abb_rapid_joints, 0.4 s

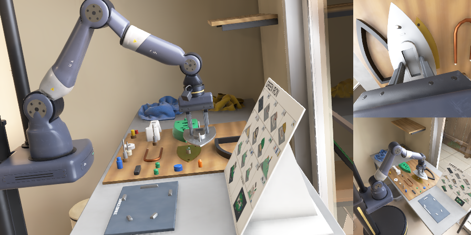R joints 4 45 75 1 60 87, 573 -29 884, 1 1 -100, -100 1 0, 39. Torso joints 467. Base. Camera 591 -1496 1269, -6 97 -22, 99 3 -12
MoveAbsJ [3.5,44.8,75.2,0.6,59.7,86.6], vmax, fine, tool0;
g_MoveTo 39.5;
Set_torso [467.3];
Set_base [0.0,0.0,0.0];

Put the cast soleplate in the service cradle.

MoveAbsJ [14.5,41.8,80.4,0.5,57.7,75.8], vmax, fine, tool0;
g_MoveTo 27.7;
